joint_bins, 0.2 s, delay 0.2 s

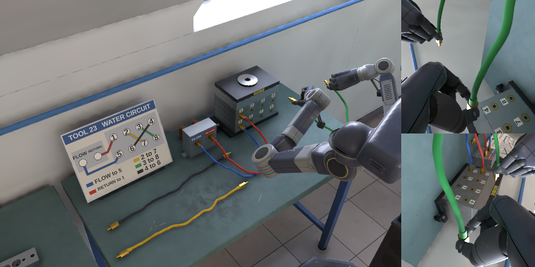R joints 42 29 -11 102 57 -94 -116, 533 -311 209, 81 -11 -58, 6 99 -12, 3, tips 19 35 124, 16 60 125, 7 45 63, -10 43 56, -22 42 51. L joints 9 56 -70 97 20 -65 -32, 535 -97 210, 81 11 -58, -5 99 13, 3, tips 16 -34 124, 16 -59 126, 6 -45 62, -10 -43 56, -22 -41 51. Torso joints 657. Base. Camera -323 1006 1220, 61 -43 -67, -58 -82 0

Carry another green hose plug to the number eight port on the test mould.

124 124 126 107 126 145 110 0 129 131 127 128 125 127 128 128 128 128 128 128 128 128 128 125 122 123 106 123 151 127 0 128 128 128 128 128 128 128 128 128 128 128 128 128 128 128 129 128 128 128
